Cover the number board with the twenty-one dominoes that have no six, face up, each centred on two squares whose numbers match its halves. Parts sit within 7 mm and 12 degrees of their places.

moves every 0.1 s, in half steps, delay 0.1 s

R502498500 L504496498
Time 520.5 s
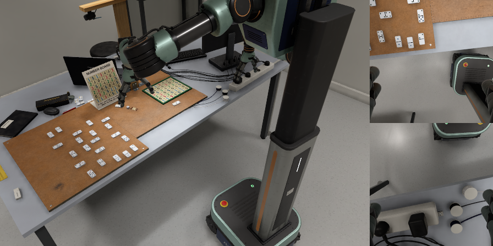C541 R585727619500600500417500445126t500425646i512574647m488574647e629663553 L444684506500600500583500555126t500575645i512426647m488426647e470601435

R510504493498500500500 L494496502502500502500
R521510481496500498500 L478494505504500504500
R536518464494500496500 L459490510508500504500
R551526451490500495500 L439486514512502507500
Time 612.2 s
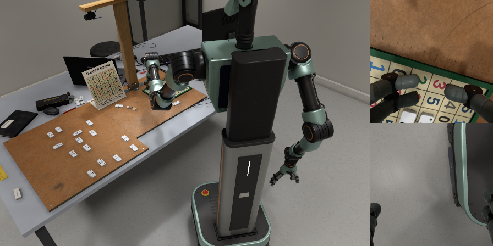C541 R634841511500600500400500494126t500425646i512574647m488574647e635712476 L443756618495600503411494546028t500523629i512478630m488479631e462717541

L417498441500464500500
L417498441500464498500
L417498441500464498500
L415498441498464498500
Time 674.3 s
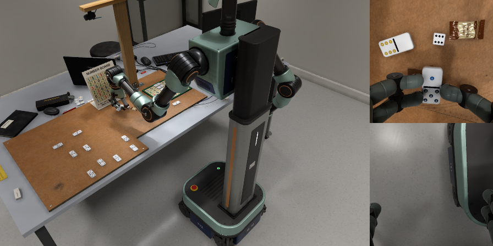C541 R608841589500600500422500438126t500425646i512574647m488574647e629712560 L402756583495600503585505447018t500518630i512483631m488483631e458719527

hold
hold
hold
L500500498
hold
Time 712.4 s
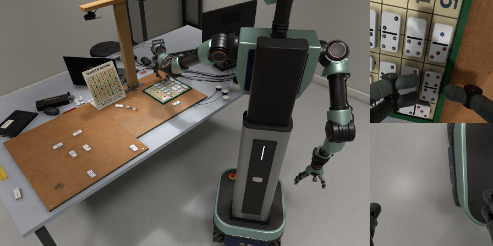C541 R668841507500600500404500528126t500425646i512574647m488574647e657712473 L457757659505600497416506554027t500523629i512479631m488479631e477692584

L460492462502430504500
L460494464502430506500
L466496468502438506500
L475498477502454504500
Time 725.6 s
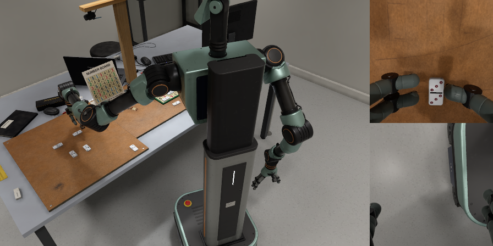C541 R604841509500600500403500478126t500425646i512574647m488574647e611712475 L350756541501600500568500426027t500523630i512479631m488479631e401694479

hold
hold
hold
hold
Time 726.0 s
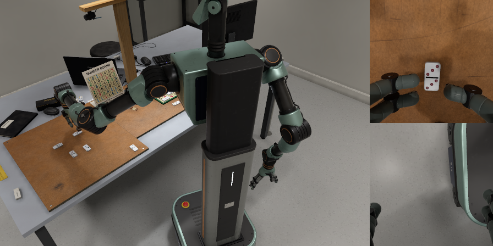C541 R605841509499600500403499477126t500425646i512574647m488574647e612712475 L350755540500600500568500427027t500523630i512479631m488479631e401694480

hold
hold
hold
L504518498
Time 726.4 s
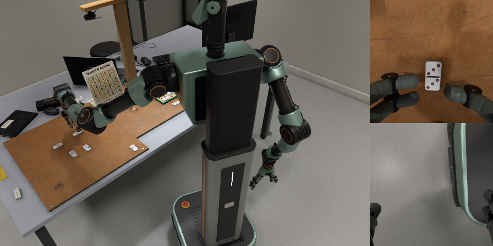C541 R604841509500600500403500477126t500425646i512574647m488574647e611712475 L349756540500600500568500427027t500523630i512479631m488479631e401694480

L502538496
L502538496
L502526500
L502512500
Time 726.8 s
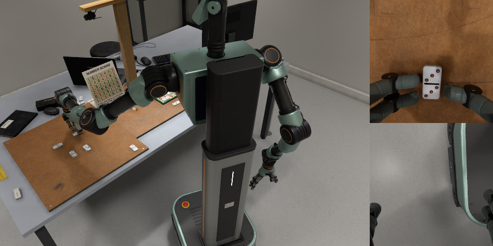C541 R604841509500600500403500477126t500425646i512574647m488574647e611712475 L350763540500600500568500427027t500523630i512479631m488479631e403697481

hold
hold
Lt500494500i500505500m500505500
hold
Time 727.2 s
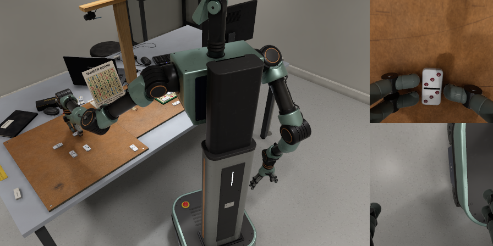C541 R604841509500600500403500477126t500425646i512574647m488574647e611712475 L350764540500600500568500427025t500521630i512480631m488480631e403698481

Lt500495500i500505500m500505500
Lt500497500i500506500m500505500
Lt500501499i500501499m500501499
Lt500499497i500502498m500502498
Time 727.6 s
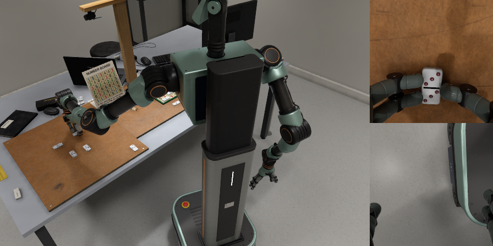C541 R604841509500600500403500477126t500425646i512574647m488574647e611712475 L350764540500600500568500427018t500518630i512484631m488484631e403697481

L502498500t500498497
L502490500t500496498i500503499m500502499
L504482502
L515474511500506500500
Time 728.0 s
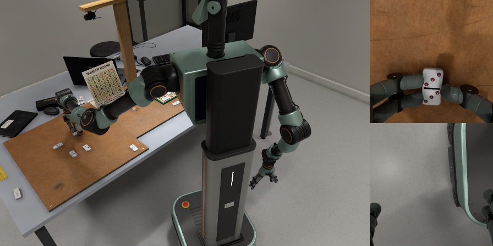C541 R604841509500600500403500477126t500425646i512574647m488574647e611712475 L350762540500600500568500427018t500519629i512484631m488484630e403697481

L533468524500514500500m500503499
L554470537500520500500
L573476552502528500500
L583484561502532500500
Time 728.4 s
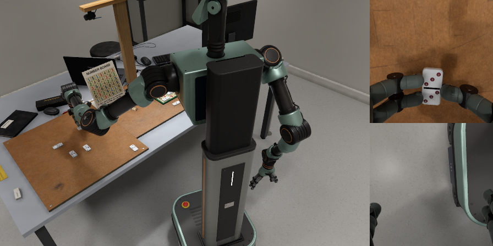C541 R604841509500600500403500477126t500425646i512574647m488574647e611712475 L361757548500600501556501417018t500518629i512484631m488484631e404699481

L586490563500534500500
L590496567500538500500
L592498570502538500500
L590498567502536500500
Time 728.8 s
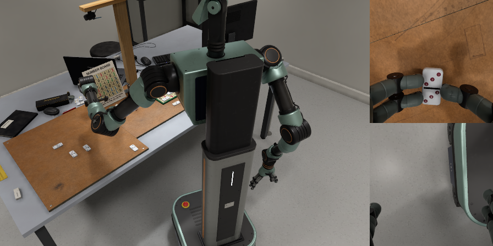C541 R604841509500600500403500477126t500425646i512574647m488574647e611712475 L379756562500600501532501405018t500518629i512484631m488484631e413709490

L590498565502536500500
L590498565502536500500
L588498563500534500500
L588498565500536500500
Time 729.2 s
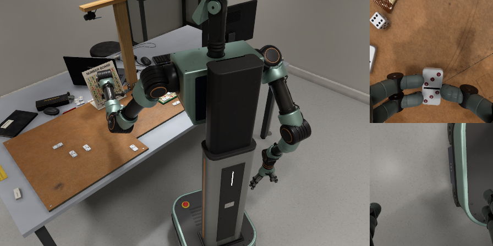C541 R604841509500600500403500477126t500425646i512574647m488574647e611712475 L399756577500600502506502400018t500518629i512484631m488484631e427717504

L592498568502536500500
L590498565502536500500
L590498567502536500500
L588498565502536500500
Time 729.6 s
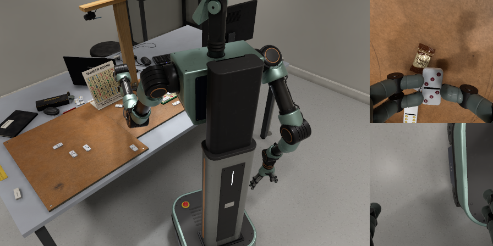C541 R604841509500600500403500477126t500425646i512574647m488574647e611712475 L418756592501600503478503402018t500518629i512484631m488484631e444719518

L588498563502536500500
L590498565502536500500
L586498565502536500500
L586498565502536498500
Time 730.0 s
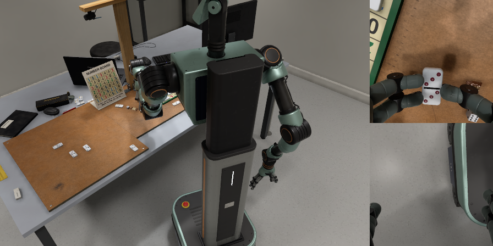C541 R604841509500600500403500477126t500425646i512574647m488574647e611712475 L437756606502600504452504412018t500518629i512484631m488484631e459716530

L588498565502536498500
L583498559502532500500
L575498555502530500500
L554498539502522498500
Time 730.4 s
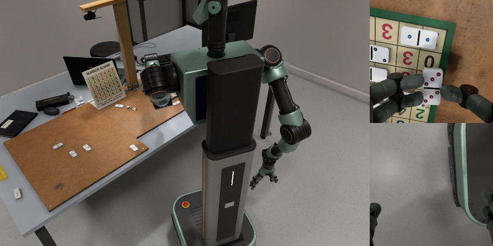C541 R604841509500600500403500477126t500425646i512574647m488574647e611712475 L455756620503600504432505427018t500518629i512484631m488484631e469708540

L539496526502516498500
L517498511
hold
hold
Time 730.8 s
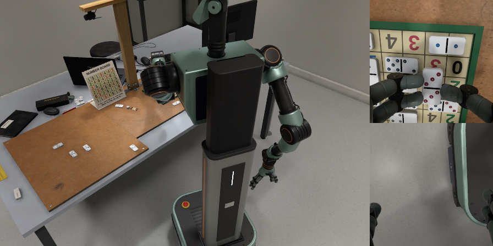C541 R604841509500600500403500477126t500425646i512574647m488574647e611712475 L461756624504600504427506432018t500518629i512484631m488484631e471705543

hold
L500498498
hold
L498498498
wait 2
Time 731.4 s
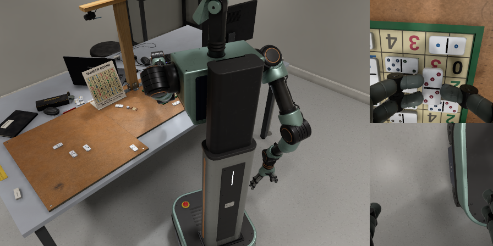C541 R604841509500600500403500477126t500425646i512574647m488574647e611712475 L460756624504600504427506432018t500518629i512484631m488484631e471705543

hold
L500512496
L500526494
L500528494
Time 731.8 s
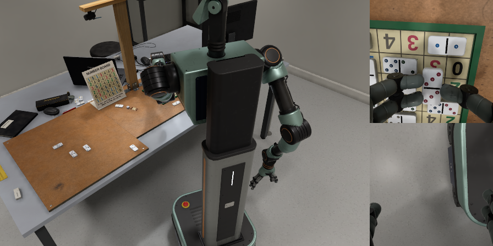C541 R604841509500600500403500477126t500425646i512574647m488574647e611712475 L461759623504600504427506432018t500518629i512484631m488484631e471705542

L498522498
L500514498
hold
L500498498
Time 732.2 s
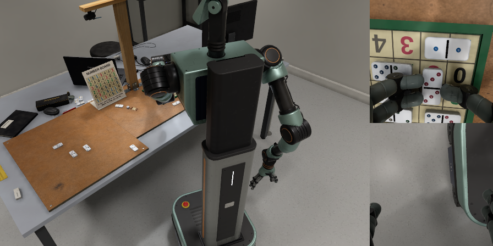C541 R604841509500600500403500477126t500425646i512574647m488574647e611712475 L460762623504600504427506432018t500518629i512484631m488484631e470706542

hold
Lt500498499m500502499
L500496498t500499500i500501500m500501500
Lt500501500i500499500m500499500
L500496498t500502500i500497500m500497500
L500494498t500504500i500496500m500496500
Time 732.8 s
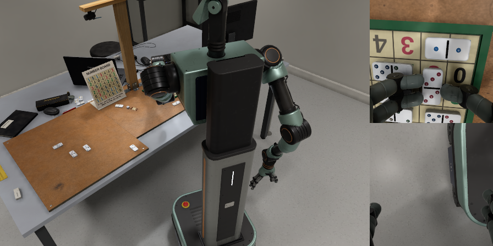C541 R604841509500600500403500477126t500425646i512574647m488574647e611712475 L460762623504600504427506432018t500519629i512483631m488483631e470706542

L500488498i500495500m500496500
L496482498i500497500m500497500
L485480487500494500500
L469480474500490500500
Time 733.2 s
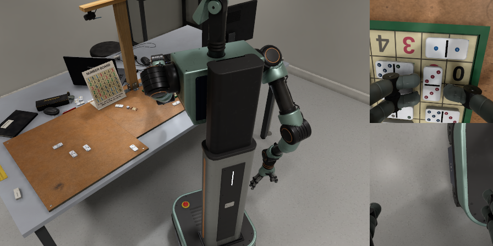C541 R604841509500600500403500477126t500425646i512574647m488574647e611712475 L460759623504600504427506431026t500522629i512479631m488479631e470706542

L452482457500484500500
L435484444498478500500
L424490435498474500500
L420496433498472502500
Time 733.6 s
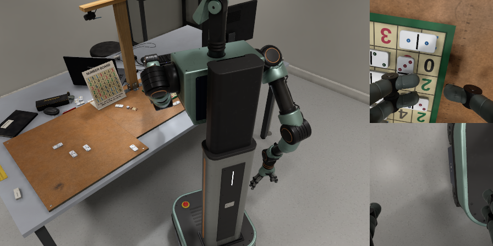C541 R604841509500600500403500477126t500425646i512574647m488574647e611712475 L449756613504600504438506422027t500523629i512479631m488479631e464714534

L418498431498470502500
L418498431500472500500
L418498431500472500500
L416498429498470500500
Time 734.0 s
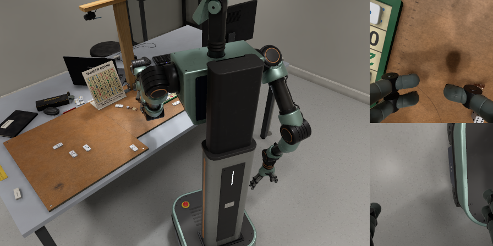C541 R604841509500600500403500477126t500425646i512574647m488574647e611712475 L431756599502600505456505410027t500523629i512479631m488479631e452720522

L418498431498472500500
L418500431498472500500
L418500431498472500500
L418498429498470500500
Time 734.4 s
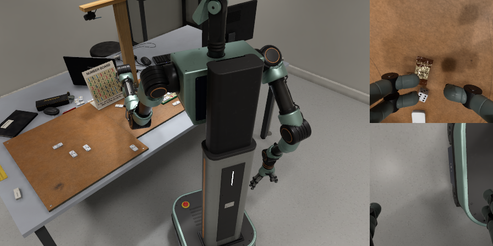C541 R604841509500600500403500477126t500425646i512574647m488574647e611712475 L413756584501600504476504403027t500523629i512479631m488479631e435720508

L420498431498472500500
L418498431498472500500
L418498431500472500500
L420498431500472500500
